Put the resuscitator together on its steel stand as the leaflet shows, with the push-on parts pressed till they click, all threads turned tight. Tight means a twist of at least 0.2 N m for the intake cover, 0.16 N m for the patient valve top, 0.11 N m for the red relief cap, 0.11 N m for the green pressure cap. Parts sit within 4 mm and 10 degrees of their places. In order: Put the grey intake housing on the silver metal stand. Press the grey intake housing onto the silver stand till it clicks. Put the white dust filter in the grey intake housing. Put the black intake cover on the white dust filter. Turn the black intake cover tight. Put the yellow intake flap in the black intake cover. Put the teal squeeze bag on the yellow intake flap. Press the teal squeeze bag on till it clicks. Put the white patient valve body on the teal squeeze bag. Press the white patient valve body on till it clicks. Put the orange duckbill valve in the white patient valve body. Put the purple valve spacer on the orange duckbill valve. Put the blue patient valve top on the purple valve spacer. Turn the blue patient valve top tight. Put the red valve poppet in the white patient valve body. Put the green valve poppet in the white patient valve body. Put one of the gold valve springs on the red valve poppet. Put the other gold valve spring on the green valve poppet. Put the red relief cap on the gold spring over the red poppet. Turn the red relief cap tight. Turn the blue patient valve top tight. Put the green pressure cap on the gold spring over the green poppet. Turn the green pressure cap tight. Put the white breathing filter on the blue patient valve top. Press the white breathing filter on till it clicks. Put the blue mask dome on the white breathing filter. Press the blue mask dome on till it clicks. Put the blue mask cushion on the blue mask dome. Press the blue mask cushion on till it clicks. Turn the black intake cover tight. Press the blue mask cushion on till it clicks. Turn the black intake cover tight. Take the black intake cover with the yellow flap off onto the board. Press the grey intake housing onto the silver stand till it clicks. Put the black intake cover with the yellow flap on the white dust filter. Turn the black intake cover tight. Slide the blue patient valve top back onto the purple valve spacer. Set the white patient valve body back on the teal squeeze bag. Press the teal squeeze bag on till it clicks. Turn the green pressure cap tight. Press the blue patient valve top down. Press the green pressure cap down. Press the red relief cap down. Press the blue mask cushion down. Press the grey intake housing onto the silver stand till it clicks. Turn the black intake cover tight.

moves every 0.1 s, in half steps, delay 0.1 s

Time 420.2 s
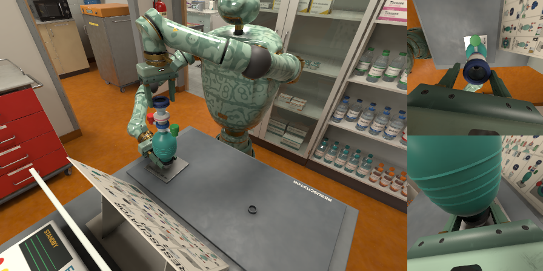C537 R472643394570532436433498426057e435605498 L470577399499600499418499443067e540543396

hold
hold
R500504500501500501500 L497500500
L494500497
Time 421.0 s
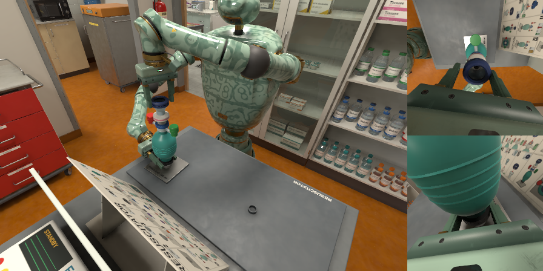C537 R472643394570531436433500426057e435605498 L469578398500600499418499443066e539543397

L494500497
hold
R500502500
R500498500
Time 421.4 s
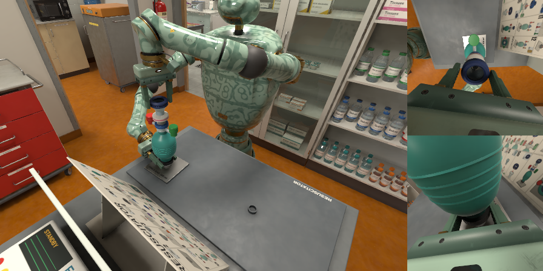C537 R472643394570531436433500426057e435605498 L468578398499600499418499443066e538543398

R500494500e493490501
R500490500e492488500 L500498500
R501486501
R501486501
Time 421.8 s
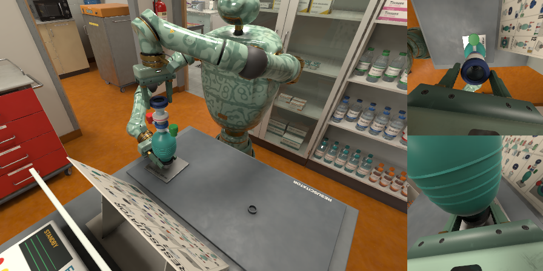C537 R472642394570532436433500426057e434604498 L468578397500600500418499443066e538543398

hold
hold
R501500501
R501504501 L501498501
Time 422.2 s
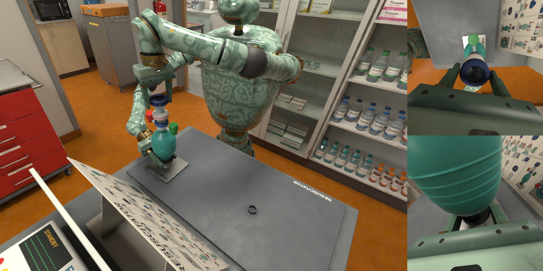C537 R472641394570532436433500426057e434603498 L468578397499600499418499443066e538543398

R501506501 L501492501
R501506501 L501484501
R500504500 L501478501
L501478501
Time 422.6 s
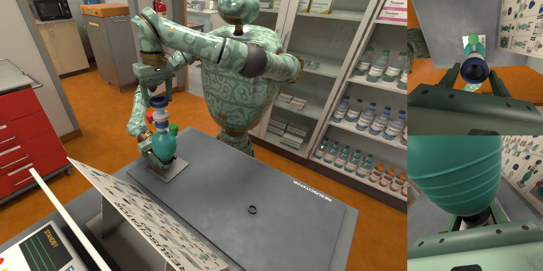C537 R472643394570532436433500426057e434604498 L468576397499600499418499443066e537542399

L501482501
R501500501 L501486501
hold
hold
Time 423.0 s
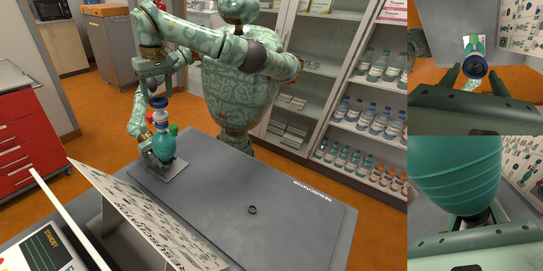C537 R472643394570532436433500426057e434604498 L468572397499600500418499443066e537540400

hold
R501500501500500500500
hold
L501498501
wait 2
R500502500500500500510
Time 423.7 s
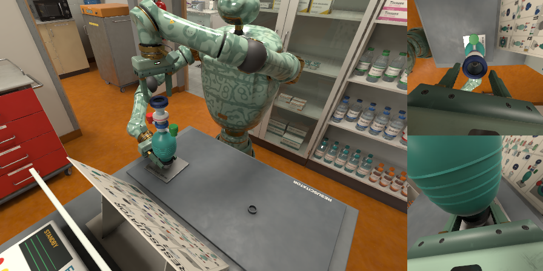C537 R472643394570532436433500426057e434604498 L468572397500600499418499443066e537540400

R500502500500500500507
hold
hold
hold
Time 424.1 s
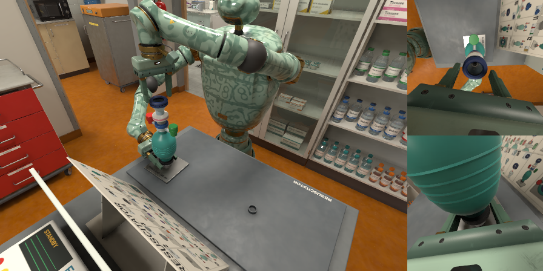C537 R472643394570532436433500426064e435605498 L468572397499600499418499443066e537540400

R501498501
hold
hold
L501500501500500500471
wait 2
L501498501
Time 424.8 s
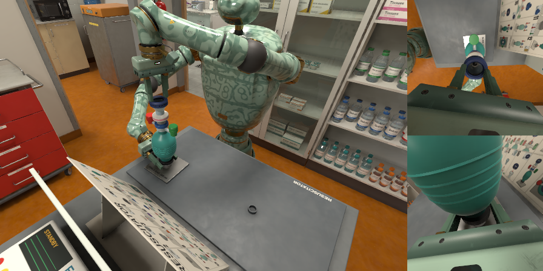C537 R472643394570532436433500426064e435605498 L468572398500600499418499443037e537540400

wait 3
L500500500
L501502501
L501506501
L500506500
L500504500
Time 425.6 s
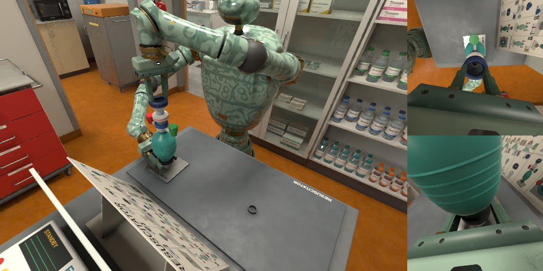C537 R472643394570532436433500426064e435605498 L468573398499600500418499443037e537540400

hold
hold
L500506500
L500508500
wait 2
L500512497501500499500
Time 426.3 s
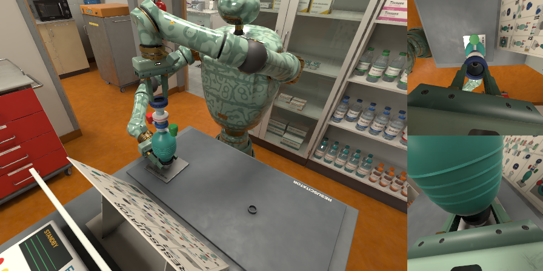C537 R472643394570532436433500426064e435605498 L468573398499600499418499443037e537540400

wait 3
L499514499
L499516499
hold
hold
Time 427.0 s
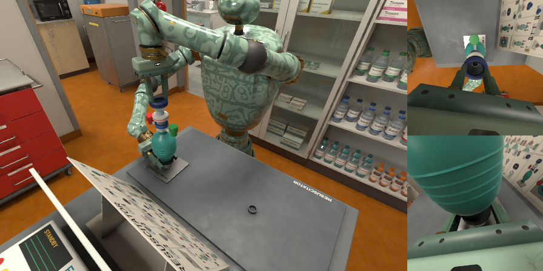C537 R472643394570532436433500426064e435605498 L468573398499600500418500443037e537540400

hold
L500518500
hold
L499516499
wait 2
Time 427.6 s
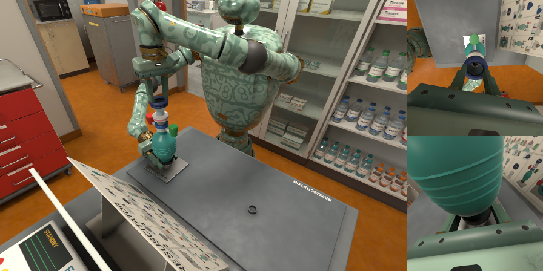C537 R472643394570532436433500426064e435605498 L468573398499600500418500443037e537541400

L500512500
L500510500
hold
hold
L500508500
L500506500
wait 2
L501502499
L501500499
L500496500
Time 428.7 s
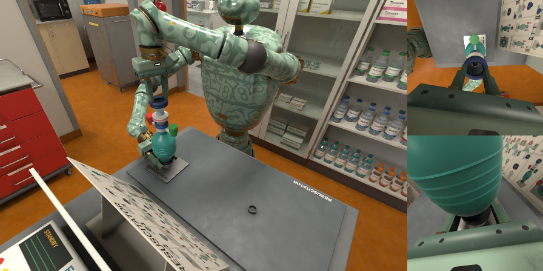C537 R472643394570532436433500426064e435605498 L468573397500600500418500443037e537540400

L501492501
hold
L501496501
hold
